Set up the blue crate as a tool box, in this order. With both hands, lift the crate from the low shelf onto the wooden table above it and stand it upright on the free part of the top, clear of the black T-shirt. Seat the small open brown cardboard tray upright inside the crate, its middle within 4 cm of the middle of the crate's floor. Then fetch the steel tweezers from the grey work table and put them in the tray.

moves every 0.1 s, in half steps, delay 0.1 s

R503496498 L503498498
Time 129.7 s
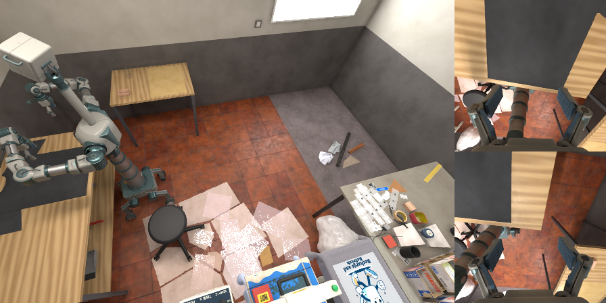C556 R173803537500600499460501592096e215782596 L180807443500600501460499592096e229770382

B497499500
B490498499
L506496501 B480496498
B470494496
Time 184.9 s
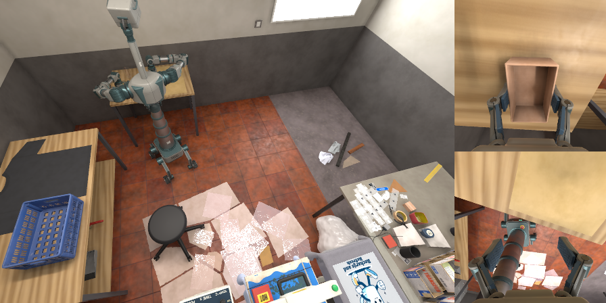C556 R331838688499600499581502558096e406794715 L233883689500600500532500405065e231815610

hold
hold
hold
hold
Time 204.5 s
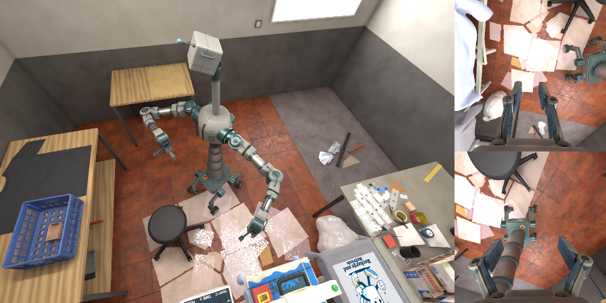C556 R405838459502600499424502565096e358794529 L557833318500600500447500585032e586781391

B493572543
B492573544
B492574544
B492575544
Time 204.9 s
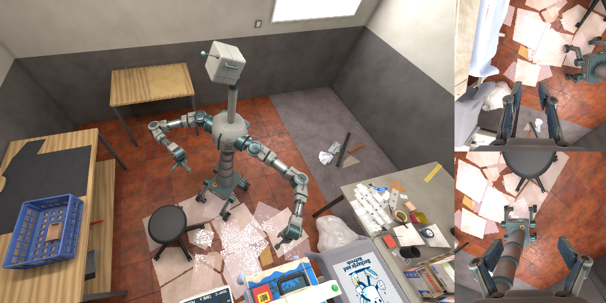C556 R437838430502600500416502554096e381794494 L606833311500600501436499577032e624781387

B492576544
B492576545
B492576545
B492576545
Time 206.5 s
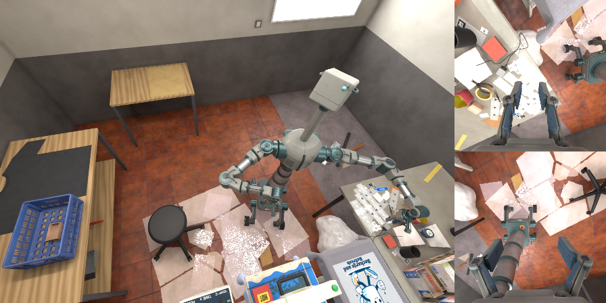C556 R590838364501600500400501507096e510794393 L796833342499600500407499537032e776781418

B495553531
B496549529
B496546527
B496542525
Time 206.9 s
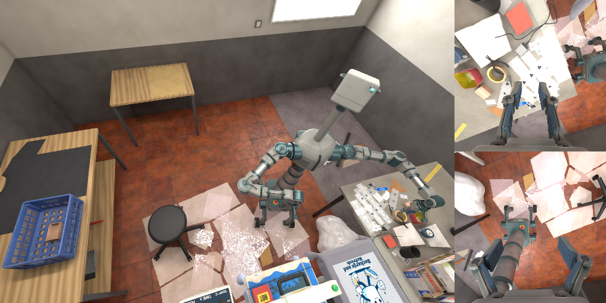C556 R621838361501600501400501498096e539794382 L827833357499600500404499528032e801781432

B496539523
B497534521
B498531518
B498527516
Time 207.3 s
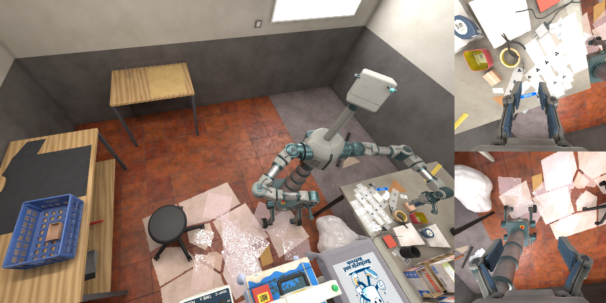C556 R643838360501600501400501491096e561794376 L849833371499600500402499521032e819781444

B498523514
B498519511
B499514508
B499510506
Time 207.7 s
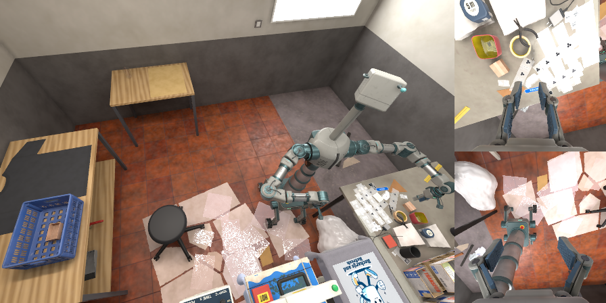C556 R656838361501600501401501487096e574794373 L861833379499600500402499518032e829781452

B500505504
hold
hold
hold
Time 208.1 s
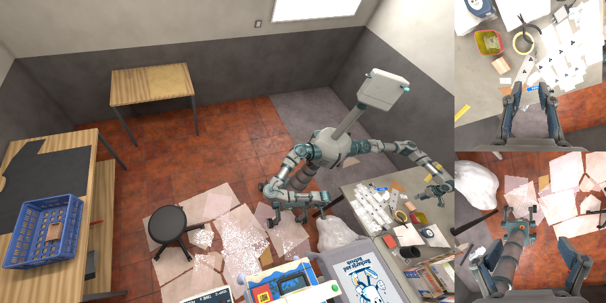C556 R658838360501600501401502486096e578794372 L864833381499600500401499517032e832781454

hold
hold
hold
hold
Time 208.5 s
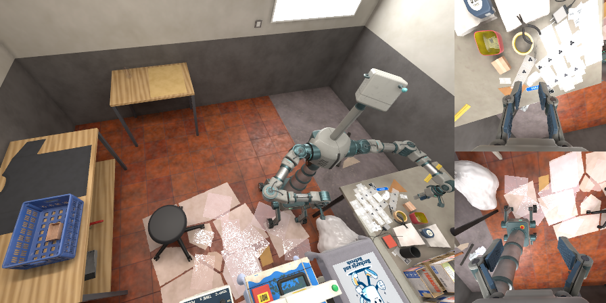C556 R658838360502600501401502486096e578794372 L863833381499600500401499517032e832781454

hold
hold
hold
hold
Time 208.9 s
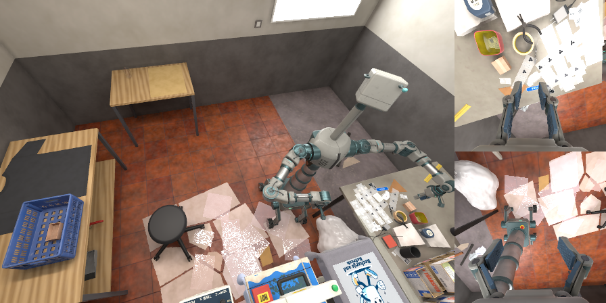C556 R658838360501600501401502486096e578794371 L864833381499600500401499517032e832781454

hold
hold
hold
hold
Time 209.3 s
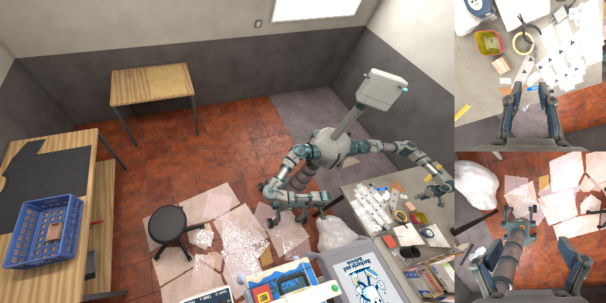C556 R658838360502600501401502486096e578794371 L864833381499600500401499517032e832781454

hold
hold
hold
hold
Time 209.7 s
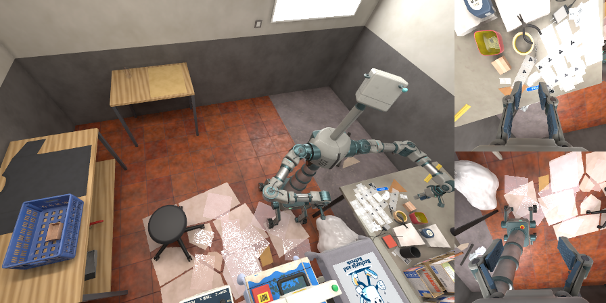C556 R658838360502600501401502486096e578794371 L864833381499600500401499517032e832781454

hold
hold
hold
hold
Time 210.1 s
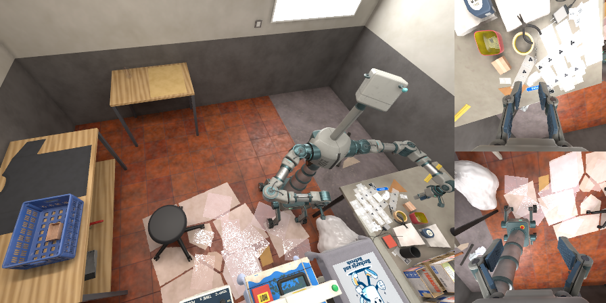C556 R658838360502600501401502486096e578794371 L864833381499600500401499517032e832781454

hold
hold
hold
hold
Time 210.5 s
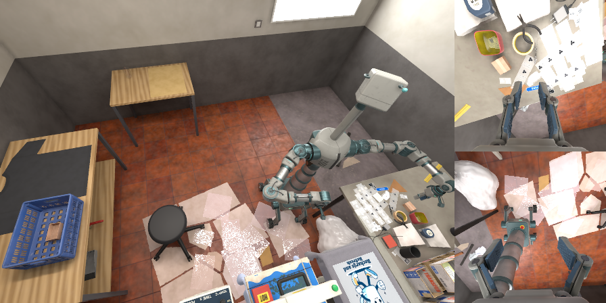C556 R658838360502600501401502486096e578794371 L864833381499600500401499517032e832781454

hold
hold
hold
hold
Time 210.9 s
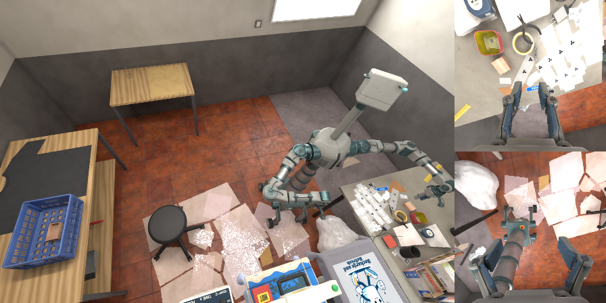C556 R658838360502600501401502486096e578794371 L864833381499600500401499517032e832781454

hold
hold
L494514502
L490536500
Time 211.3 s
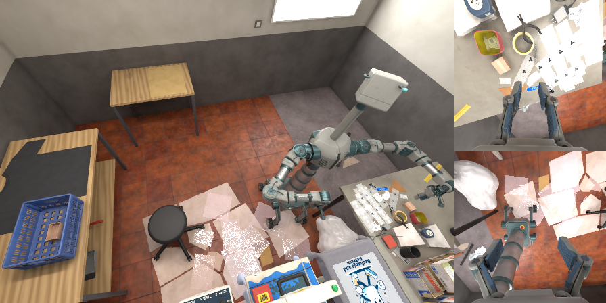C556 R658838360502600501401502486096e578794371 L864833381499600500401499517032e832781454

L486556497
L483570497
L481584496
L481594496499500498500
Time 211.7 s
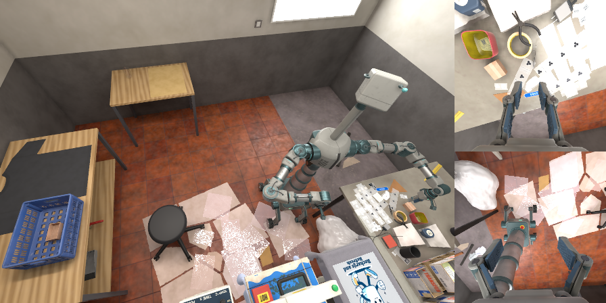C556 R658838360502600501401502486096e578794371 L861847380499600500401499517032e832783453

L481598496499502498500
L483596497
L487596499
L490594500
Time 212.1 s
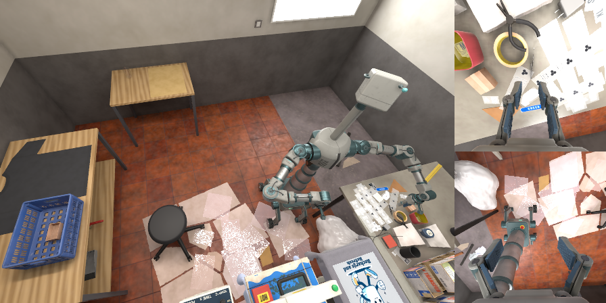C556 R658838360502600501401502486096e578794371 L858869379499600501402499517032e831788450

L494582502
L495568503
L497548502
L498532501
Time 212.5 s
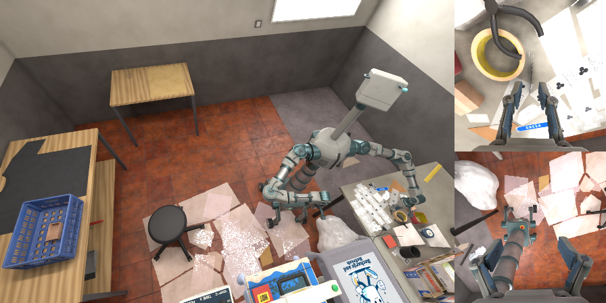C556 R658838360502600501401502486096e578794371 L857887379499600500402499517032e830796445

L497514502
hold
hold
hold
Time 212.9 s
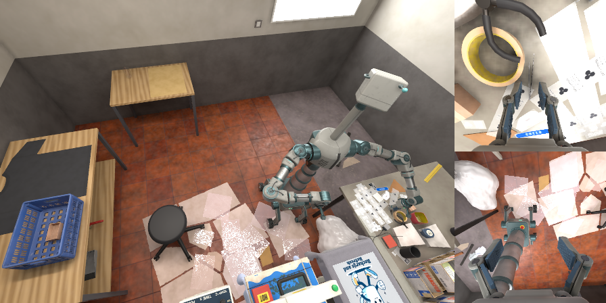C556 R658838360502600501401502486096e578794371 L857890378500600500402500517032e829798443

L498496501
hold
L498496501
hold
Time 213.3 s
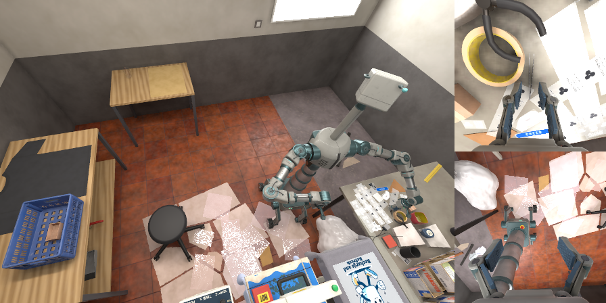C556 R658838360502600501401502486096e578794371 L857890378500600500402500517032e829799443

hold
hold
hold
hold
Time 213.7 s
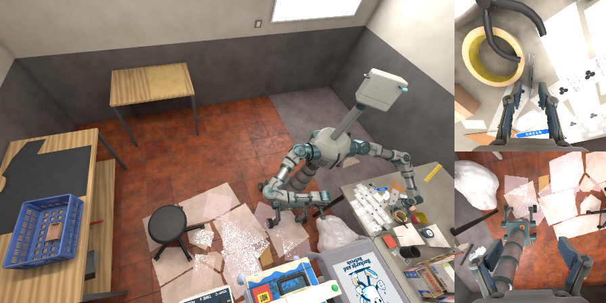C556 R658838360502600501401502486096e578794371 L857890378500600500402500517032e829799443

hold
hold
hold
hold
